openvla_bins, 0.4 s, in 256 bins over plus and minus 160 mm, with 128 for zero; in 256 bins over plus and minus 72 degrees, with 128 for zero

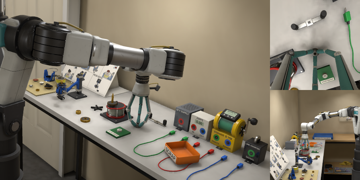R 13 154 1672, -9 94 33, -13 32 -94, 14, tips 0 -13 199, 11 7 199, -12 7 199. Base. Camera 715, 9 -94 -33

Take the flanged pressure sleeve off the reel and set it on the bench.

128 127 128 128 128 128 23 128 121 130 138 133 131 119 133 131 128 128 128
